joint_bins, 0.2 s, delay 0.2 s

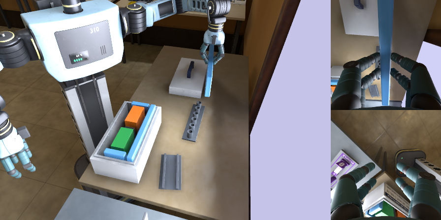R joints 81 88 -78 127 91 -93 -137, 363 -337 190, 0 0 -100, -100 6 0, 41, tips 19 -29 131, 19 29 131, -19 29 131, -19 -29 131. L joints 87 103 -74 119 -83 101 59, 331 453 250, 0 1 -100, 74 67 1, 15, tips 18 15 130, 19 -16 130, -19 -16 130, -19 15 130. Torso joints 709. Base. Camera 913 -236 735, -60 45 -66, 60 80 0

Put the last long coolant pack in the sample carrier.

128 128 128 128 128 128 128 94 128 128 128 128 128 128 128 128 128 128 128 128 126 104 133 140 131 128 163 0 128 128 128 128 128 128 128 128 128 128 128 128 128 128 128 128
